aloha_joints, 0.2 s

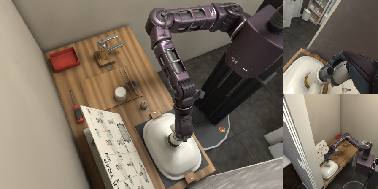R joints 99 27 -102 104 84 -44 19, 489 53 231, 2 0 -100, 47 88 1, 20, tips 13 21 104, 21 52 105, 5 54 105, -8 36 47, -18 35 42. Torso joints 698. Camera 791 102 1021, -32 -31 -90, -77 63 6
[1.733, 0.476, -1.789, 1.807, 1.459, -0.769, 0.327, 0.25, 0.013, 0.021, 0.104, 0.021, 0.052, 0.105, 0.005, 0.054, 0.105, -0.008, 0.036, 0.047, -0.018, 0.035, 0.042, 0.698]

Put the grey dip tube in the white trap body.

[1.729, 0.475, -1.792, 1.805, 1.457, -0.768, 0.326, 0.06, 0.015, 0.040, 0.099, 0.019, 0.044, 0.102, 0.005, 0.045, 0.102, -0.008, 0.036, 0.046, -0.017, 0.034, 0.043, 0.698]
